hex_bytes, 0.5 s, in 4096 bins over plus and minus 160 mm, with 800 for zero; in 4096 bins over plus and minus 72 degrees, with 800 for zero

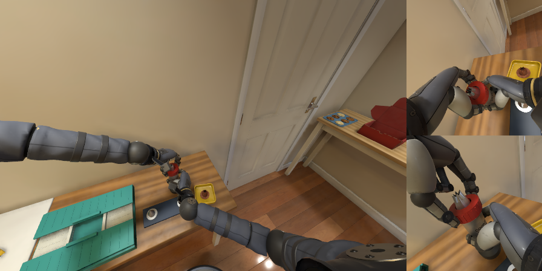R -156 593 375, -76 49 42, 46 -5 89, 24, tips 16 26 123, 24 63 123, 6 68 125, -10 44 56, -22 42 51. L -143 514 367, -1 100 -1, -51 -1 -86, 51, tips 15 -14 124, 24 -81 125, 7 -80 125, -10 -43 55, -22 -42 51. Base. Camera 1563, 0 65 76, 100 0 0

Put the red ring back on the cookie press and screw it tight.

800800800800800800E718008008008008008008008008008008008008008008007FC7FB7FE7FF80395C9EF800800800800800800800800800800800800800800800800800800
